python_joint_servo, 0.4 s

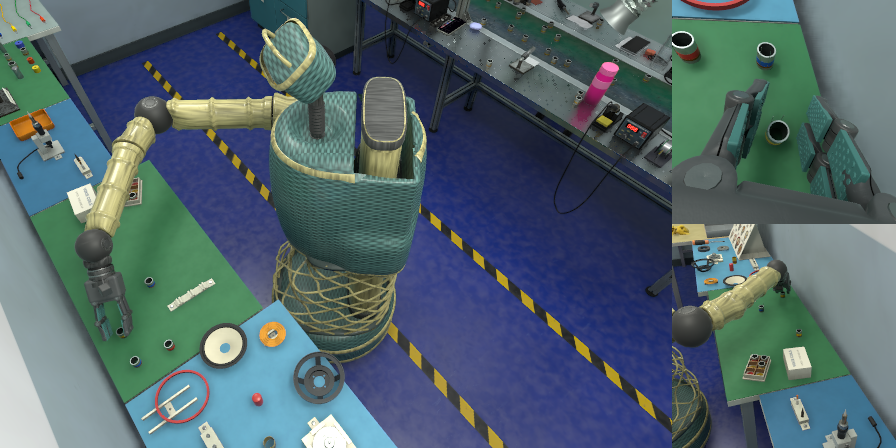R joints 95 -5 87 87 113 43 -25, 555 499 850, -23 68 -69, 95 32 1, 41. Torso joints 442. Camera -46 938 1987, 3 -58 -81, -100 -5 1
arm.servo_j([1.661, -0.089, 1.517, 1.515, 1.969, 0.755, -0.443])
arm.gripper.move(0.041)
torso.move(0.442)

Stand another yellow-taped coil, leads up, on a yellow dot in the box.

arm.gripper.move(0.018)
